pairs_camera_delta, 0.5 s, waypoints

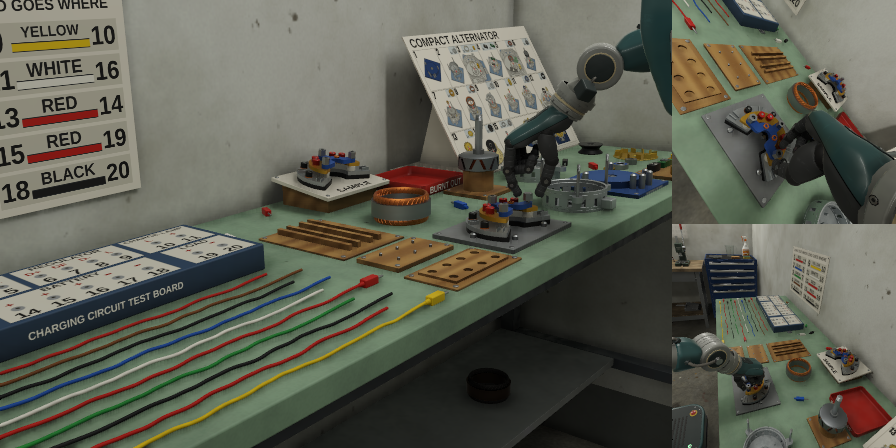R 316 -58 1321, 5 96 26, -95 -4 31, 9, tips 15 29 124, 15 64 126, 7 43 70, -10 40 64, -21 38 57. Base. Camera 368, -4 -96 -27

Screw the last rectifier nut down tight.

position x=-1 y=+1 z=+0 rotation rx=-2.0 ry=-40.5 rz=-11.0 grip=-1 thumb thumb_x=+0 thumb_y=+0 thumb_z=+0 index index_x=+0 index_y=-1 index_z=+0 middle middle_x=-1 middle_y=+1 middle_z=+3 ring ring_x=+0 ring_y=+0 ring_z=+2 little little_x=+0 little_y=+0 little_z=+2
